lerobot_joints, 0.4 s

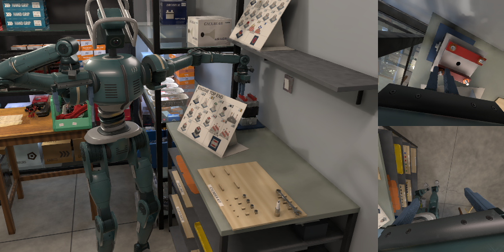R joints 135 63 -102 109 -61 111 -131, 359 -298 418, 0 0 -100, 0 -100 0, 110. L joints 76 111 -87 49 101 -86 19, 84 799 198, 1 -1 -100, 99 -15 1, 15. Torso joints 487. Base. Camera 1550 -634 842, -75 53 -40, 57 82 1
{"right_j1.pos": 135.3, "right_j2.pos": 63.0, "right_j3.pos": -101.6, "right_j4.pos": 108.6, "right_j5.pos": -60.6, "right_j6.pos": 110.5, "right_j7.pos": -131.0, "right_grip.pos": 100, "left_j1.pos": 75.7, "left_j2.pos": 110.9, "left_j3.pos": -87.0, "left_j4.pos": 48.6, "left_j5.pos": 101.5, "left_j6.pos": -85.6, "left_j7.pos": 18.7, "left_grip.pos": 13, "t1.pos": 486.6, "forward.pos": 0.0, "left.pos": 0.0, "turn_left.pos": 0.0}

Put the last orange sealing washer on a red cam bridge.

{"right_j1.pos": 135.3, "right_j2.pos": 63.0, "right_j3.pos": -101.6, "right_j4.pos": 108.6, "right_j5.pos": -60.6, "right_j6.pos": 110.5, "right_j7.pos": -131.0, "right_grip.pos": 100, "left_j1.pos": 75.7, "left_j2.pos": 110.7, "left_j3.pos": -86.9, "left_j4.pos": 48.4, "left_j5.pos": 101.5, "left_j6.pos": -85.6, "left_j7.pos": 18.7, "left_grip.pos": 27, "t1.pos": 486.6, "forward.pos": 0.1, "left.pos": 0.0, "turn_left.pos": 0.0}
